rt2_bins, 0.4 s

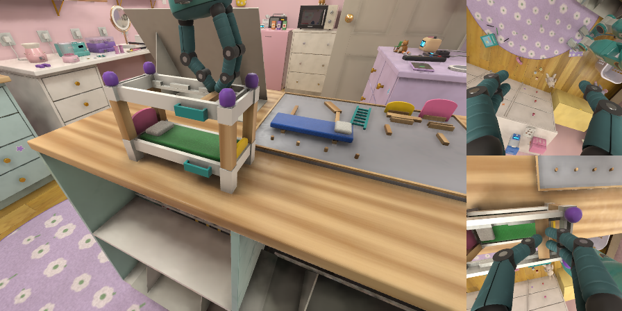R 421 -283 967, -18 -7 -98, -93 -32 19, 4, tips 0 -12 146, 12 10 148, -12 10 147. L 300 389 1097, 0 0 -100, -76 -65 0, 112, tips 0 66 145, 12 -64 147, -12 -64 147. Base. Head -46 35. Camera 170 -63 1057, 57 -59 -57, -72 -70 0

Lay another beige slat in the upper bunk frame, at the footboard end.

0 125 127 123 140 95 127 255 128 128 128 128 128 128 128 128 128 128 128 128 128 128 128 27 128 128 128 128 128 128 128 128 128 128 128 128 128 128
